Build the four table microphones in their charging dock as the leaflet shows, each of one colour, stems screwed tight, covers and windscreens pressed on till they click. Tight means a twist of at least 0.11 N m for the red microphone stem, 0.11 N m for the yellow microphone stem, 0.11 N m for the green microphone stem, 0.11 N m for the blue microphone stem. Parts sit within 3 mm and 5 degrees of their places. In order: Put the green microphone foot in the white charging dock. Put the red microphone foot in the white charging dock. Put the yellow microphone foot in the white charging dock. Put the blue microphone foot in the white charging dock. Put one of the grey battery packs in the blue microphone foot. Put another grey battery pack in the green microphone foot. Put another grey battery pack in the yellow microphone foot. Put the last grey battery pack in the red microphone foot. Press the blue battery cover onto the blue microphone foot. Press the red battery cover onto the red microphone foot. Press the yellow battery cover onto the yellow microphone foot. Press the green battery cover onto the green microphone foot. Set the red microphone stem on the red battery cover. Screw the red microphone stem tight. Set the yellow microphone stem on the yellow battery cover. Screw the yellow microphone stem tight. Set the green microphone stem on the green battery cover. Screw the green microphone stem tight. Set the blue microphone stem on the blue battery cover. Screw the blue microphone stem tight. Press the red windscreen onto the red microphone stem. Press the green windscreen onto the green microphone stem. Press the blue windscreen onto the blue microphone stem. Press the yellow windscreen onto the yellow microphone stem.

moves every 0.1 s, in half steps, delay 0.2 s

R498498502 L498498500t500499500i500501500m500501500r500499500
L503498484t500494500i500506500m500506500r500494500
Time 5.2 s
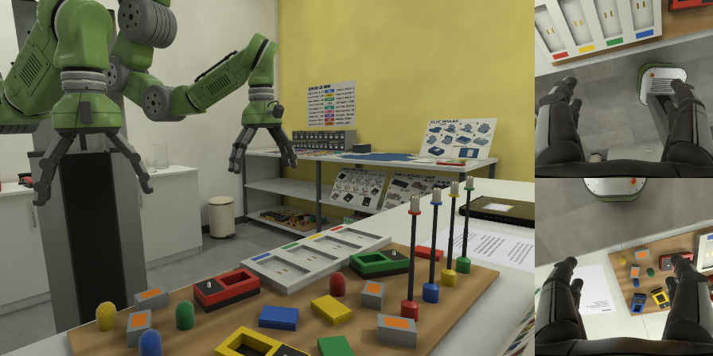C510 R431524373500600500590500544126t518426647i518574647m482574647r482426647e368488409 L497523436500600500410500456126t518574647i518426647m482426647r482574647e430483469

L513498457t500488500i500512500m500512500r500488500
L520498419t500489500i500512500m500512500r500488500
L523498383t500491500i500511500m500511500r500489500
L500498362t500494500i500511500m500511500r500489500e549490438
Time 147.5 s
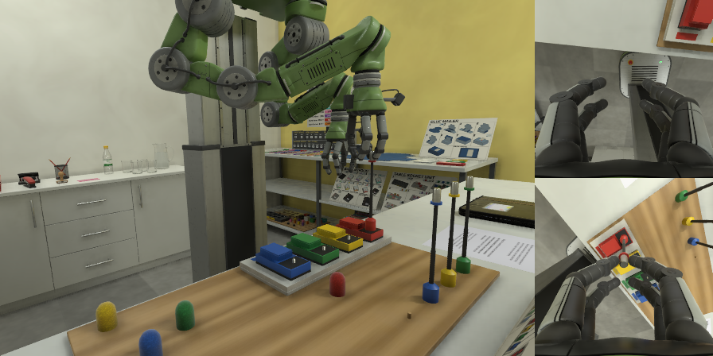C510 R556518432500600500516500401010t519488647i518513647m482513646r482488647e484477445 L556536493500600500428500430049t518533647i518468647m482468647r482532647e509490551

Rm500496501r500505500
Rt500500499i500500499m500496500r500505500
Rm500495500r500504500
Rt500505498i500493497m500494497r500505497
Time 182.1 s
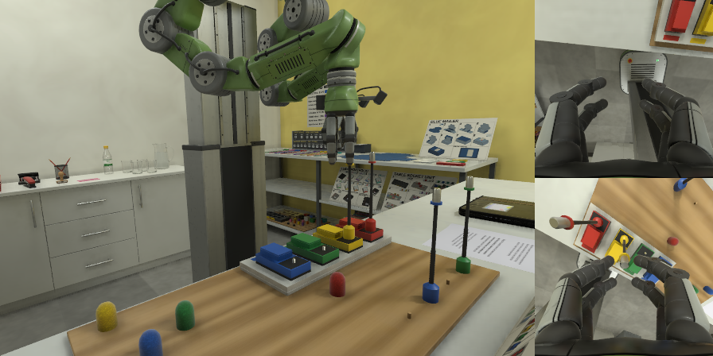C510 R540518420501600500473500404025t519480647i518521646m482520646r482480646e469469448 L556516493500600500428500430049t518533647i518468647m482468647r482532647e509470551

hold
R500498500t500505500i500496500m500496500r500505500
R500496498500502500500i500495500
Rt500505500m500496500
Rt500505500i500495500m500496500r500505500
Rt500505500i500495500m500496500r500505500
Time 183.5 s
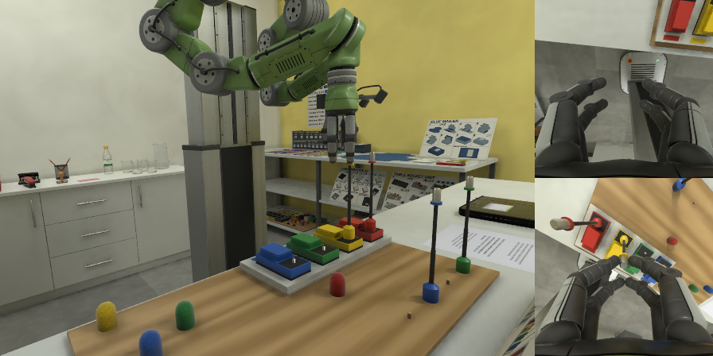C510 R540518420500600500472500404010t519488647i518514647m482508647r482494647e469468448 L556516493500600500428500430049t518533647i518468647m482468647r482532647e509470551

R498500502500510500500t500515493i500481491m500482490r500519489
R500500504500526500500t500522489i500471484m500472482r500529481
R504498506500544500500t500522488i500469482m500471481r500530480
R507498511500576500500t500521489i500469483r500529481
R509498513500604500500m500472482
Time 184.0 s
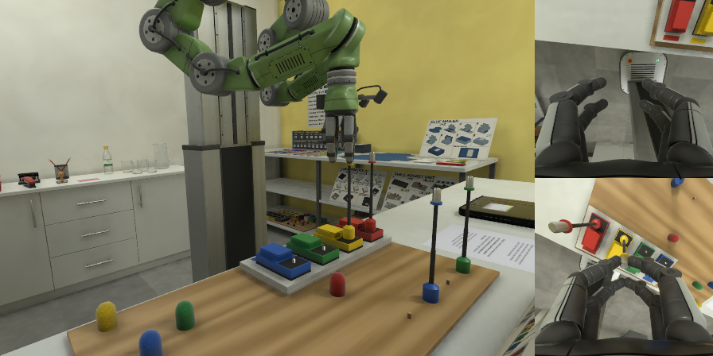C510 R540518420500600500456500410006t519491646i518512646m482506645r482496645e469469448 L556516493500600500428500430049t518533647i518468647m482468647r482532647e509470551

R513498511500620500500
R516498507500624500500
R518500505500622500500
R518498501500622500500
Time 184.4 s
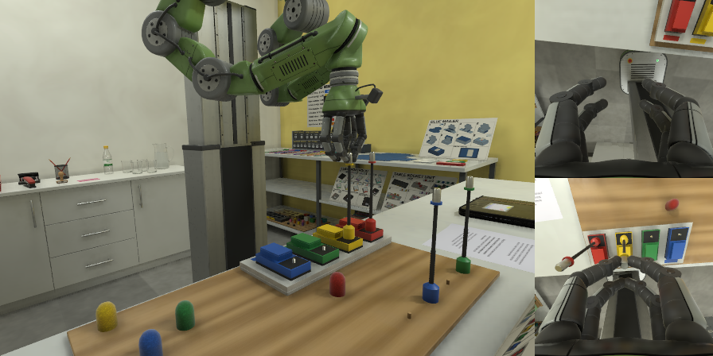C510 R542518422500600500409500459005t519490646i518512646m482506645r482496645e472474447 L556516493500600500428500430049t518533647i518468647m482468647r482532647e509470551

R518498497500622500500
R517500493500622500500
R515498489500622500500e519508493
R511498485500622500500e515498493
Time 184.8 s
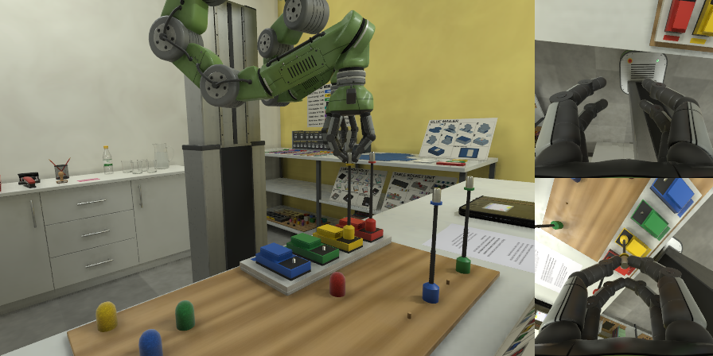C510 R546518422500600500410500543005t519490646i518512646m482506645r482496645e477478445 L556516493500600500428500430049t518533647i518468647m482468647r482532647e509470551

R507498484500622500500e510496495
R503500482500622500500e508498495
R499500482500624500500e506500494
R495498482500622500500e502500496
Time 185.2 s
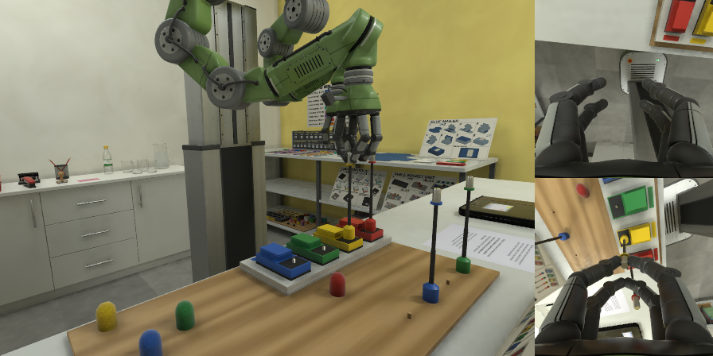C510 R548518419500600500485500599005t519491646i518512646m482506645r482496645e479478444 L556516493500600500428500430049t518533647i518468647m482468647r482532647e509470551

R493498483500622500500e498500498
R489500483500622500500e496502498
R485500487500622500500e492502499
R483498491500624500500e490500501
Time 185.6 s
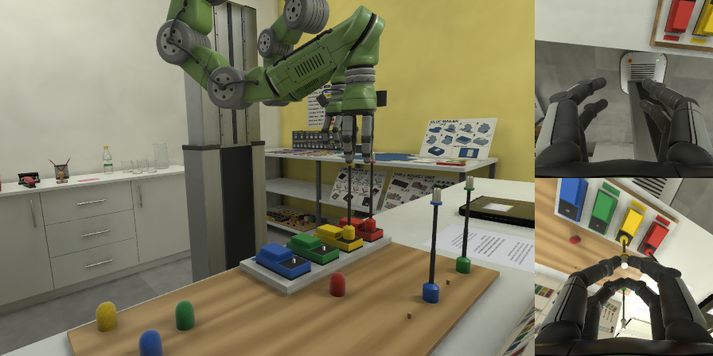C510 R547518416500600500557500582005t519490646i518512646m482506645r482496645e479478443 L556516493500600500428500430049t518533647i518468647m482468647r482532647e509470551

R482498495500622500500e486500503
R480500498500622500500e486500505
R480500502500622500500e483502507
R481498507500622500500e483502507
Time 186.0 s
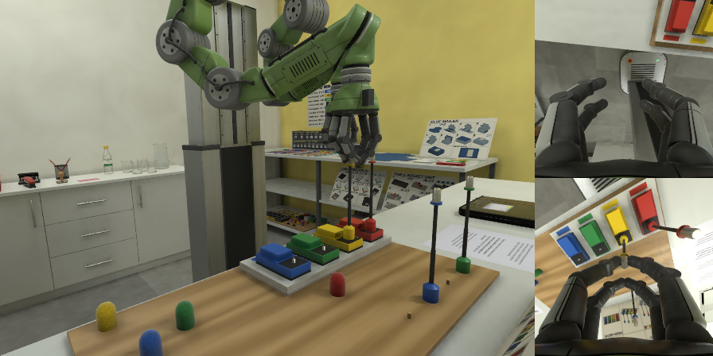C510 R544518414500600500600500509005t519490646i518512646m482506645r482496645e477478444 L556516493500600500428500430049t518533647i518468647m482468647r482532647e509470551

R483500509500624500500e485506507
R485500513500622500500e490516505 Le500500500
R489500515500622500500e494522504 Le500498500
R493500516500616500500
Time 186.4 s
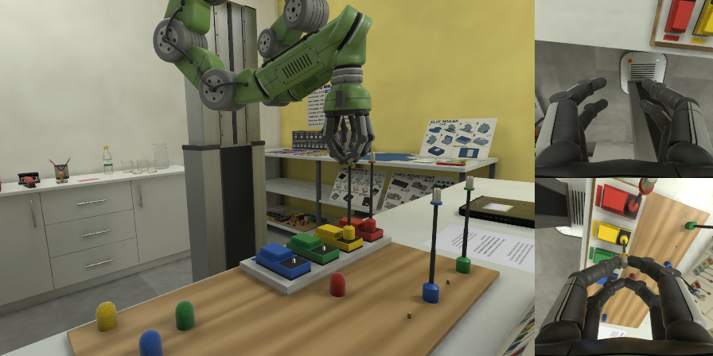C510 R541518415500600500571500429005t519490646i518512646m482506645r482496645e473480445 L556516493500600500428500430049t518533647i518468647m482468647r482532647e509470551

R497500510500574500500
R498498504500530500500
hold
hold
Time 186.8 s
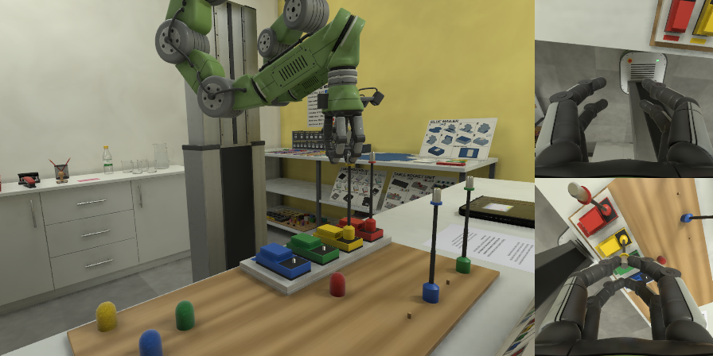C510 R539518418500600500513500401005t519490646i518512646m482506645r482496645e473483446 L556516493500600500428500430049t518533647i518468647m482468647r482532647e509470551

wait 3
R500498500
hold
hold
R500498500500498500500t500511495i500484493m500485492r500516492
R500498500500496500500t500499500i500499500m500499500r500501500
R500498498500488500500i500501500m500501500r500499500
